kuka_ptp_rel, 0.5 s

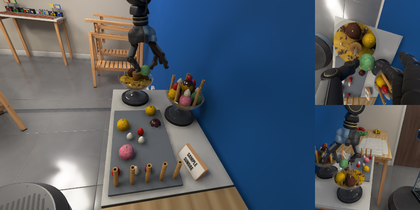R joints -26 40 -16 97 11 35 12, 784 174 204, 17 -2 -99, 98 -10 17, 41, tips 0 -34 175, 30 95 176, 0 30 178, -30 96 176. Torso joints 561. Camera 508 -415 462, 44 68 -59, 88 -46 12

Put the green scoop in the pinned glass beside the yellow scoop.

PTP_REL {A1 0.99, A2 2.93, A3 1.04, A4 0.04, A5 0.63, A6 -3.02, A7 -0.57}
GRIP(25.9)
